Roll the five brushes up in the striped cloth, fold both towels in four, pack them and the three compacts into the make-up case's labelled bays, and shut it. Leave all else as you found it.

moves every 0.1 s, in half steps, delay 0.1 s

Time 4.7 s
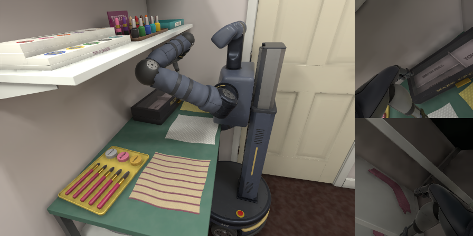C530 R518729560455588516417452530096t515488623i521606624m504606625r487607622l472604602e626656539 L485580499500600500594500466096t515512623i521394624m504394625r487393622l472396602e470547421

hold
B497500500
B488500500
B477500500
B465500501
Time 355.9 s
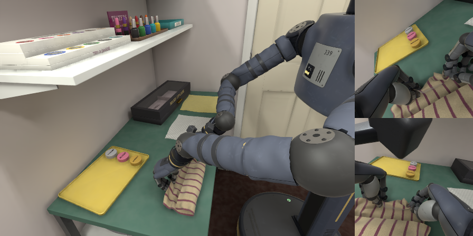C530 R499628392469588465416492553000t513550622i521559625m505559624r488555622l472557610e560580472 L486632370513599507595490470000t516461625i526452625m504453625r487453622l472451610e549549302

R507498501501496504500 L516486493513498524500e531512460
R507500501501496504500 L517486494513496527500e537516457
R507500501 L517488494513496527500e541530462
R506498500503496503500 L516492496513496527500
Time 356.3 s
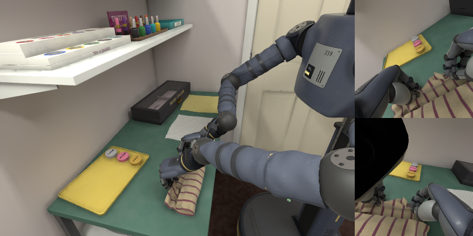C530 R500628392468588465414489550000t513550622i521559625m505559624r488555622l472557610e560581473 L489629369495599516596509472000t516461625i526452625m504453625r487453622l472451610e556552294

R506498497501496504500 L516492493513496527500
R506500497501498504500 L517494494513496527500
R507500499501498504500 L517496494511494528500
R508500497 L517498494511494528500
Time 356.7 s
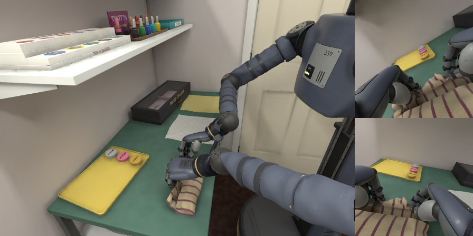C530 R501628391466587465414485548000t513550622i521559625m505559624r488555622l472557610e560581473 L492627368473593525592533478000t516460625i526452625m504453625r487453622l472451610e568564286

R507500499500498503500 L516498493510494527500
R508498497501496504500e496494501 L516498493510494527500
R507500499 L516500493513494527500
R506500500503498503500 L517500494511496525500
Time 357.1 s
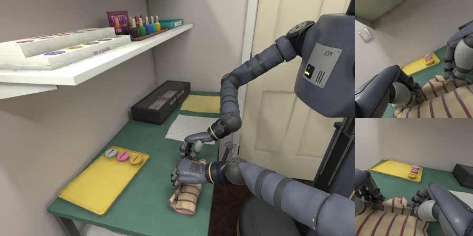C530 R503628391465587465413483546000t513550622i521559625m505559624r488555622l472557610e560581474 L494626367456585530585549484000t516460625i526452625m504453625r487453622l472451610e576571284

R506500500 L516500496509496523500e535530501
R504498499 L510500499506496517500
R504500499500500503500 L504502499506498511500
L503502500503498506500
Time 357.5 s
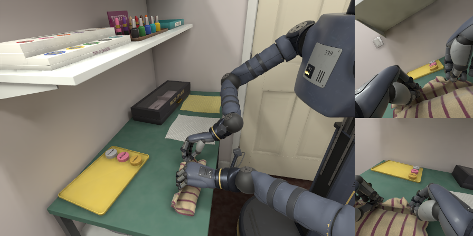C530 R504628390463586466413481546000t513550622i521559625m505559624r488555622l472557610e560581474 L496626366444575534577563490000t515460625i526452625m504453625r487453622l472451610e585579284

R500500500500500500500
hold
L500500500i494511495
hold
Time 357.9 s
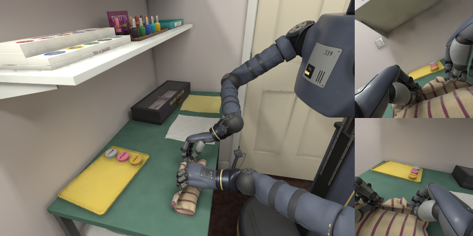C530 R504628390463586466413481546000t513550622i521559625m505559624r488555622l472557610e560581473 L497626366443575534577563491000t515460625i526452625m504453625r487453622l472451610e585579285

Rt505521489i500486495m500494498r500501500l500501500
Rt504504497i500496498m499502500r499508500l499508501 L501500499500500503500i496512495
R499498501t502480502i500510500m499512501r500517500l499512501 L504500499
Rt501467503i499517500m500514500r500520500l500518500 L504502499500500503500
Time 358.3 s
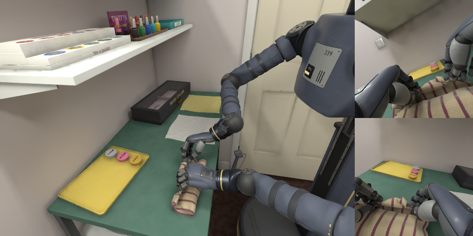C530 R504628390463586466413481546000t514550622i521560625m504561625r487559622l472561610e560581473 L497626366442574534576564491000t515460625i524450626m504453625r487453622l472451610e586579285

R499498501t501466502i500518500m500514500 L506502500500498503500
R499498501t500480501i500510500m500508500l501510499 L506502500501498504500
R497498503t500493500
R497498503t500499500
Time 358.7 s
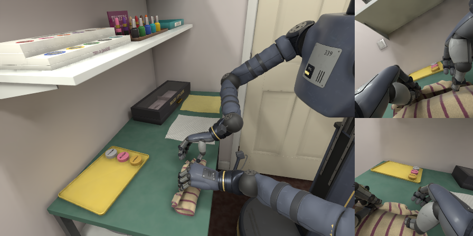C530 R503627391463587466413481546045t515517624i521577625m504576625r487576622l472577610e560581474 L498627366440573534575566492000t515460625i524451625m504453625r487453622l472451610e587580285

R496496504500498497500t500501500i500499500
R492492509500492492500
R489490511499488487500
R489490511499488484500 L501500501
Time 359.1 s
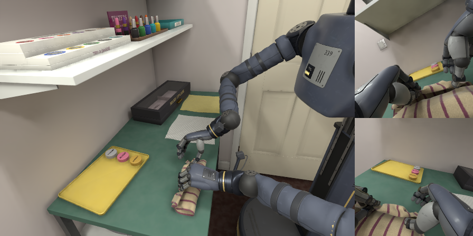C530 R502626392470588464410486542044t515517624i521576625m504577625r487577622l472579610e559578477 L498626366440572534575566492000t515460625i524451625m504453625r487453622l472451610e587581285

R489490509500488483500
R486490503501488482500
R483492497503488477500
R482492496501488476500
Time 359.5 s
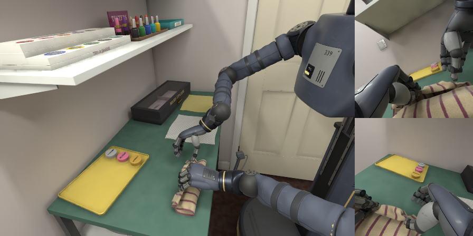C530 R499624393486592463406499534044t515517624i521576625m504577625r487577622l472579610e557573479 L498626366440572534575566492000t515460625i524451625m504453625r487453622l472451610e587581285

R483492497501488476500
R484494496503488477500e480470492
R483494494501488479500
R483498497501490479500
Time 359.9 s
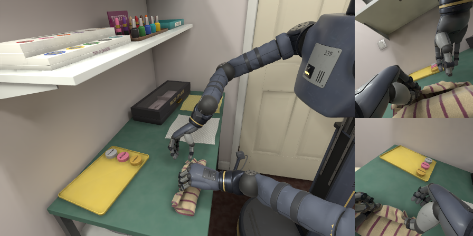C530 R496623392505593463404515525044t515517624i521576625m504577625r487577622l472579610e553568477 L498627366440572534575566492000t515460625i524451625m504453625r487453622l472451610e587581285

R484502499500492480500
R486502497501492482500
R484504499501492482500
R483504497501494482500
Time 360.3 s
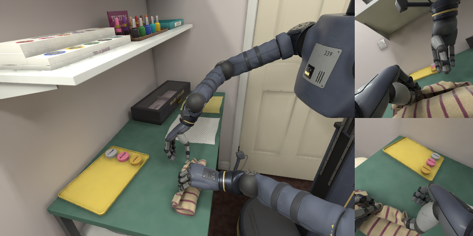C530 R494624392519591464406527520044t515517624i521576625m504577625r487577622l472579610e551566474 L498626366440572534575566492000t515460625i524451625m504453625r487453622l472451610e587581285

R486504497501494484500
R493502499500496492500
hold
hold
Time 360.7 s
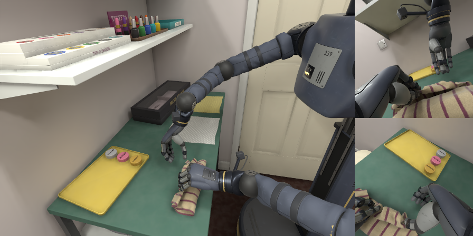C530 R492624391528589465408536517044t515517624i521576625m504577625r487577622l472579610e550564469 L498627366440572534575566492000t515460625i524451625m504453625r487453622l472451610e587581285

hold
hold
R500504489501500493500t500496500i500505500m500504500r500505500l500505500
R503508480506498486500t500490500i500510500m500510500r500510500l501508500
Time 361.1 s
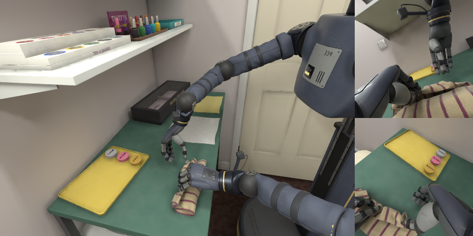C530 R492625391530589465409537517045t515517624i521577625m504577625r487577622l472580610e549564468 L498626366440572534575566492000t515460625i524451625m504453625r487453622l472451610e587581285

R503508475506496483500
R503508475506496483500
R504508473506498483500l500503500e494486446
R506508475504498484500e493482445
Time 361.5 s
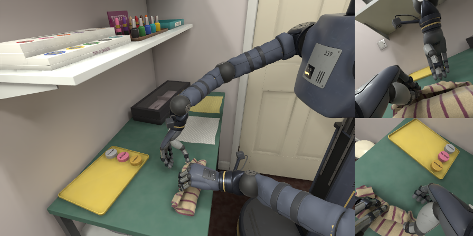C530 R493627385542585470414548517063t515508624i521586625m504586625r487586622l473587609e548563456 L498627366440572534575566492000t515460625i524451625m504453625r487453622l472451610e587581285

R503508477504498484500e495482442
R504508479504496484500e497484438
R508508480504498487500
R511508486506500491500
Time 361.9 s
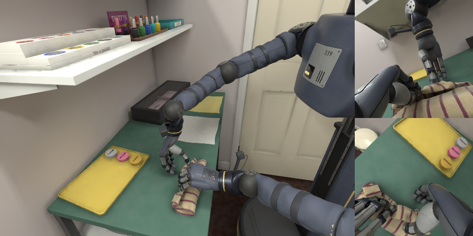C530 R495628381552581473420557517064t515507624i521586625m504586625r487586622l473589609e548559445 L498627366440572534575566492000t515460625i524451625m504453625r487453622l472451610e587581285

R514510491506500494500
R516510493506500494500
R516506493
R518502493
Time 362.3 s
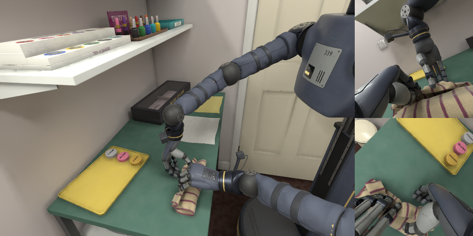C530 R498630379555580476422560519064t515507624i521586625m504586625r487586622l473589609e548560441 L498626366440572534575566492000t515460625i524451625m504453625r487453622l472451610e587581285

R520500494
R520500494
R518500493
R518500493
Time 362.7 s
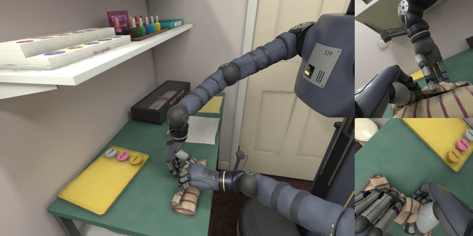C530 R502630377555580476422560519064t515507624i521586625m504586625r487586622l473589609e548561444 L498626366440572534575566492000t515460625i524451625m504453625r487453622l472451610e587581285

R511494497
R506488500
R503484500
R501484499497498500500
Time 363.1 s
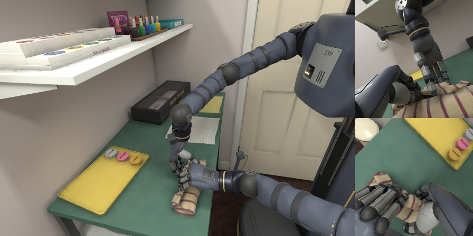C530 R504628377555580476422560519064t515507624i521586625m504586625r487586622l473589609e548561445 L498627366440572534575566492000t515460625i524451625m504453625r487453622l472451610e587581285

R500482500
R501484501499500501500
R501490501
hold
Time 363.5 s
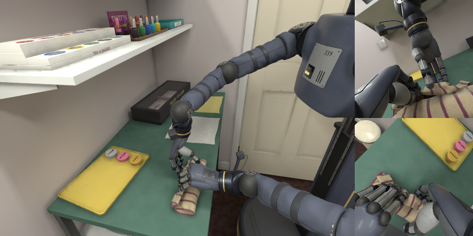C530 R504625377555580475421559518064t515507624i521586625m504586625r487586622l473589609e547560448 L498627366440572534575566492000t515460625i524451625m504453625r487453622l472451610e587581285

hold
hold
Le510508501
Le525524508
Le538536513
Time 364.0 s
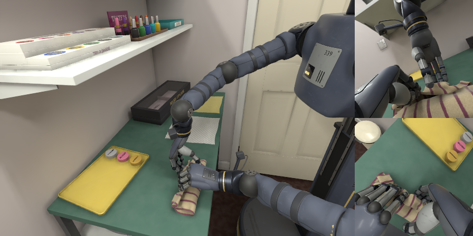C530 R504625377555580475421559518064t515507624i521586625m504586625r487586622l473589609e547560448 L498626366440572534575566492000t515460625i524451625m504453625r487453622l472451610e588581285

Le543540517
Le541540521
Le543538525
Le543538528
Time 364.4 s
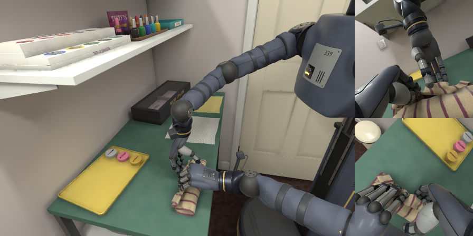C530 R504625377555580475421559518064t515507624i521586625m504586625r487586622l473589609e547560448 L498627366440573534575566492000t515460625i524451625m504453625r487453622l472451610e598591290

Le540536531
Le537536531
Le533532532
Le530530532
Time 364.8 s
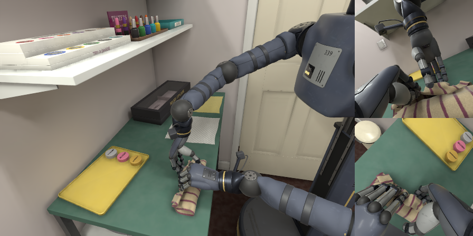C530 R504625377555580475421559518064t515507624i521586625m504586625r487586622l473589609e547560448 L498627366440573534575566492000t515460625i524451625m504453625r487453622l472451610e606598296

Le528526534
L500500500e526524531
Le523520531
Le521518530
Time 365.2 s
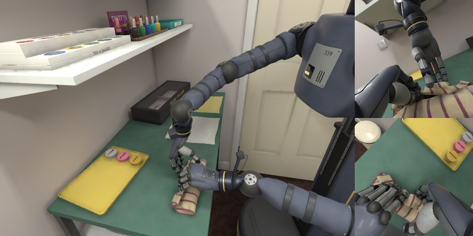C530 R504625377555580475421559518064t515507624i521586625m504586625r487586622l473589609e547560448 L498627366440572534575566492000t515460625i524451625m504453625r487453622l472451610e611603303

Le519518530
Le517516528
Rt500504500i500496500m500497500r500497500l500498500 Lt503478491e514514525
R499500501497500500500t500512500i500488500m500488500r500489500l500489500 L499498499t502486494i496506497m500499499r499494501l499494501
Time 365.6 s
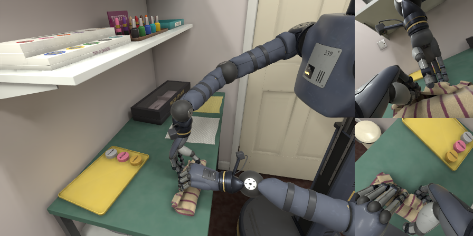C530 R504625377555580475421559518064t515507624i521586625m504586625r487586622l473589609e547560448 L498626366440572534575566492000t515460625i524451625m504453625r487453622l472451610e615607309

R497502503t500512500i500487500r500488500l500489500 L497496500t501506499i497490501m500490500r499484501l498482501
R496504504497500503500t500511500i500488500m500488500r500488500l500490500 L494494500t500520499i498476500m500473500r499475500l499475500
R494504503497500503500t500503500i500495500m500495500r500494500l500497500 L494494500t501525500i499475499m501473501r500477500
R496502504496500501500t500502500i500497500m500496500r500496500l500496500 L494496500i499481499m501482500r501486499l501490499
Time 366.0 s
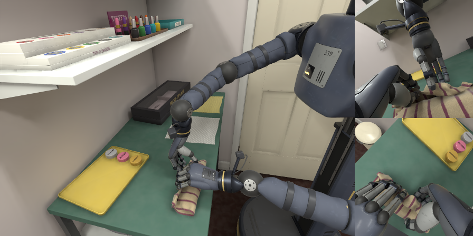C530 R503625377554580474421559517040t515519624i521573625m504575625r487575622l473577609e548561449 L497626366440572534575566492007t515464624i522442626m504443625r486439623l470436611e614607309

R497502503496500501500t500503500 L494496500t500509500m500493499r501493499l502493499
R496502501497500503500t500504500i500498500r500494500l500492500 L494496500t500502500m500498499
R496502501497500503500t500502500i500499500r500500499l500499500 L494494500
R497500503496500501500t500505499i500497500m500498500r500495500l500494500 L494494500
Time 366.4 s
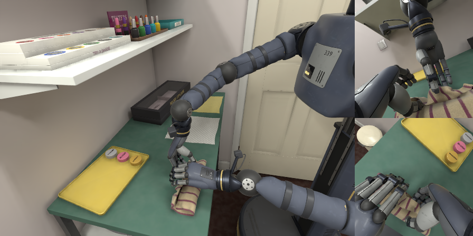C530 R502626378553580472420558515033t515522624i521570625m504571625r487570622l473573610e548561450 L496625366440572534575566492045t515484624i521424625m504424625r487424621l472423609e613606308

R497498503494502503500t500501500i500501500m500499500r500503500l500502500 L496494499
Rt500499500 L499492496501502496500
R500498503497500503500t500498500m500501500 L503490494503502492500
R501496501497500503500 L504490490506502489500
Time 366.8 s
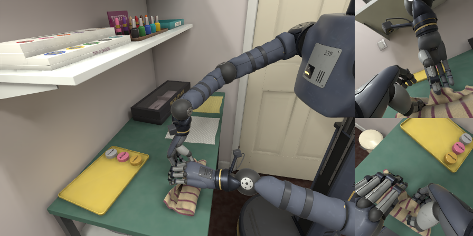C530 R502626378551580469419557514030t515524624i521570625m504570625r487570622l473571610e548562452 L495624366441573534575565492045t515483624i521423625m504423625r487424621l473422609e611605306

R503494500496500501500 L506490491506502489500
R503494500496500501500 L504488493506502489500
R501494501496500501500 L503488492506504489500
R501494501497500503500 L497488492504506484500
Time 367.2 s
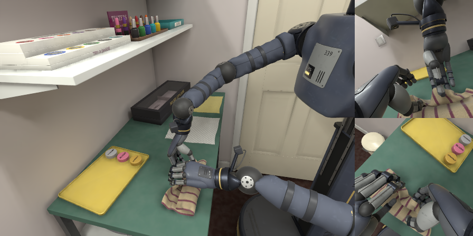C530 R502625378550580467418556512032t515523624i521570625m504570625r487571622l473572610e548562455 L496622364447576538580559493045t515483624i521423625m504423625r487424621l473422609e608601299

R503494500497500503500e499492516 L489488492501508479500
R503494500496500501500e499494516 L484488490501508476500
R501494501496500501500 L483490489500508475500e445442459
R504494501496500501500 L484490490500510475500
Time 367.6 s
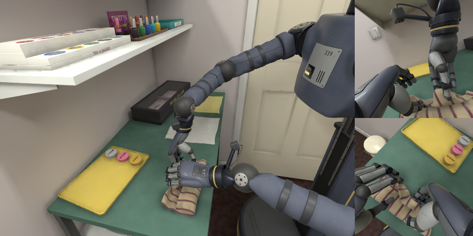C530 R502624378548580465417555511032t515523624i521570625m504570625r487571622l473572610e548562458 L495619362461582542587547490045t515483624i521423625m504423625r487424621l473422609e598591290

R504494501497500503500 L486488492501510476500
R504496501497500503500 L486488489501508476500
R503494500496500501500 L486488492501508476500
R501494501496502501500 L486492494501510476500
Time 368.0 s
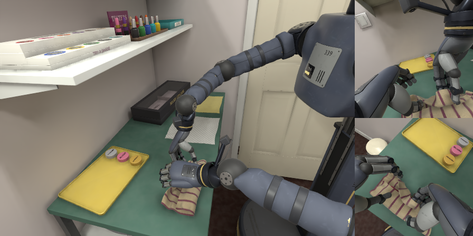C530 R503623378547580463416554510032t515523624i521570625m504570625r487571622l473572610e548562460 L492618360479587544594531484045t515483624i521423625m504423625r487424621l473422609e587579284

R501494501496502501500 L487496499498510476500
R504494501497500503500 L489498500497510477500
R504494501497500503500 L489498500497510480500
R503494500496500501500 L489500500497510480500
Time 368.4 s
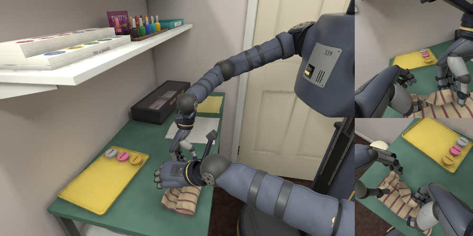C530 R503621378546580460416553509032t515523624i521570625m504570625r487571622l473572610e548562462 L490617359497590544596514477045t515483624i521423625m504423625r487424621l473422609e578572283

R501494501496500501500 L489500500497510477500
R501496501496500501500 L489500500497510477500
R501500501497500503500 L489498500497510480500
R501500501497500503500 L494498500499506487500
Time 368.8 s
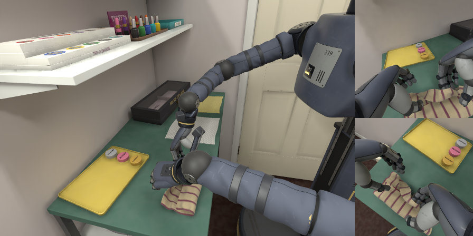C530 R504620378544579458415552507032t515523624i521570625m504570625r487571622l473572610e548563464 L488617359515590542595498470045t515483624i521423625m504423625r487424621l473422609e571570287

hold
hold
R501500499 L500500500
hold
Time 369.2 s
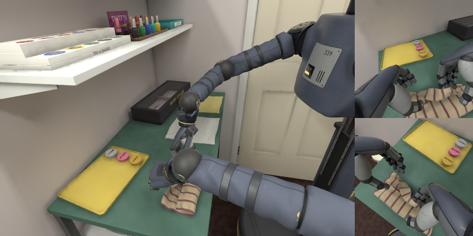C530 R504620378543579457414551507032t515523624i521570625m504570625r487571622l473572610e549563466 L488616359521589541594493467045t515483624i521423625m504423625r487424621l473422609e569569289

Rt500504500i500496500m500496500r500495500l500497500
R499502501t500505500m500495500r500494500l500496500
R496502501i500495500m500495500l500495500
R496502501t500504500i500495500m500495500r500494500l500495500
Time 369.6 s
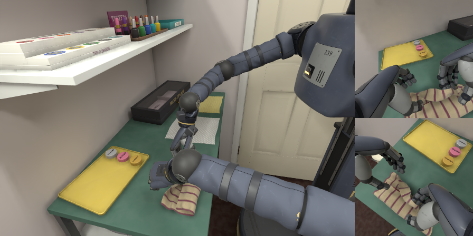C530 R503621378544579457414551507024t515527624i521567625m504566625r487566622l472569610e549563465 L488617359521589541594493468045t515483624i521423625m504423625r487424621l473422609e569569289

R496502501t500503500i500495500m500495500r500494500l500494500
R494504500t500503500i500495500m500495500r500494500l500494500
R494504500t500503500i500495500m500495500r500494500l500494500
R494502500t500503500i500495500m500495500r500494500l500494500
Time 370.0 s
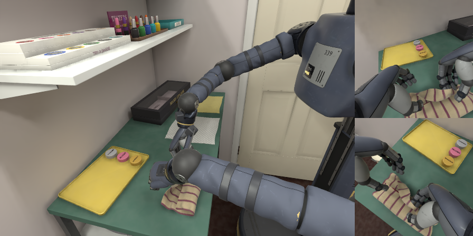C530 R502621378544579457414551507016t515530624i521561625m504561625r487560622l472562610e549563465 L488617359521589541594493468045t515483624i521423625m504423625r487424621l473422609e569569289

R496502501t500504500i500495500m500495500r500494500l500494500
R496502501t500504500i500495500m500495500r500494500l500494500
R494504500t500504500i500495500m500495500r500494499l500494499
R494504500t500504500i500495500m500495500r500494499l500494499
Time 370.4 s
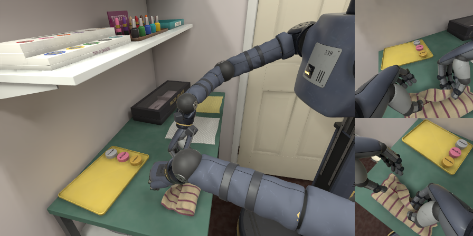C530 R501622379544579457414551507004t515535624i521555626m504554626r487551622l472554610e549563464 L488617359521589541594493468045t515483624i521423625m504423625r487424621l473422609e569569289

R496502499t500504500i500494500m500495500l501495500
Rt500504500i500494499m500494500
R500500500t500504500i500495499
Rt500505500
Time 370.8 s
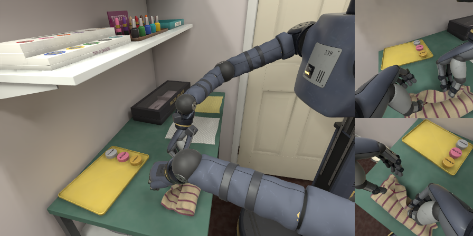C530 R501622378544579457414551507000t515537625i521551626m504549626r487547621l473550610e549564463 L488617359521589541594493468045t515483624i521423625m504423625r487424621l473422609e569569289

Rt500507500i500496499
Rt500508499
Rt500508497i499495498m500497498
Rt501515494i498490496m501495497
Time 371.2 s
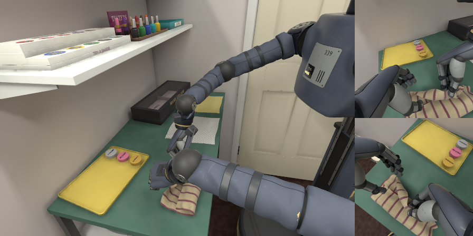C530 R501622379544579457414551507000t515539626i522551626m504548626r487547621l473549610e549564463 L488617359521589541594493468045t515483624i521423625m504423625r487424621l473422609e569569289

Rt502522490i498486494m501493496
Rt502524490
Rt502523491
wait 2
R501498501503502506500 L497500503499502499500
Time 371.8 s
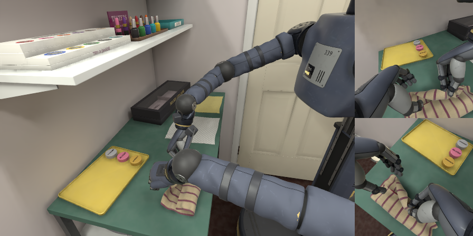C530 R501622379544579457414551507000t515541625i523550626m504547626r487547621l473549610e549564463 L488617359521589541594493468045t515483624i521423625m504423625r487424621l473422609e569569289

R503498500504506513500 L492502506499504496500
R503498500506508520500 L486506509496504493500
R504498501507510524500 L486510509496506490500
R504496501507510527500 L486512511494506489500
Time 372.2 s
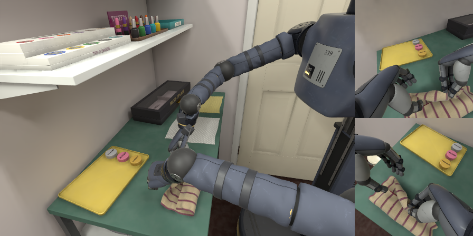C530 R501622379533585458410541512000t515541625i523550626m504547626r487547621l473549610e549563466 L486618360525589539593489465045t515483624i521423625m504423625r487424621l473422609e564569294

R506498500507510527500 L490512513491508486500
R506498500507510527500 L493512513490508484500
R506498500509510525500e499496501 L494514511490508484500
R506498500509510525500 L496516513489508483500
